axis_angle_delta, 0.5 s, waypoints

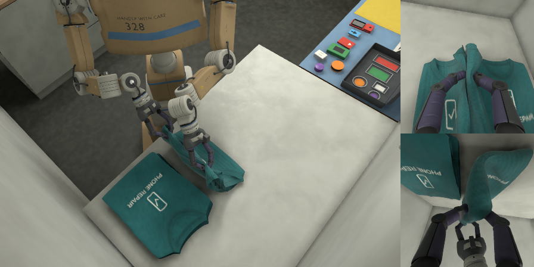R 471 -6 155, 58 40 -71, -65 76 -10, 3, tips 0 -3 145, 0 16 145. L 622 126 156, 64 24 -73, 57 -78 24, 2, tips 0 11 145, 0 -8 146. Base. Camera 1056 112 1163, -49 1 -87, 12 99 -6

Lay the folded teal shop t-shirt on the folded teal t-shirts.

right position: -0.2 0.3 0.1; rotation: -0.56 0.40 0.72 0.3; gripper: 0.0; thumb: 0.0 1.1 -0.6; index: 0.0 -1.6 -0.6
left position: -0.1 0.3 0.0; rotation: -0.90 -0.42 0.02 0.4; gripper: 0.0; thumb: 0.0 -2.6 -1.5; index: 0.0 3.7 -2.6
base: 0.7 -0.9 0.0
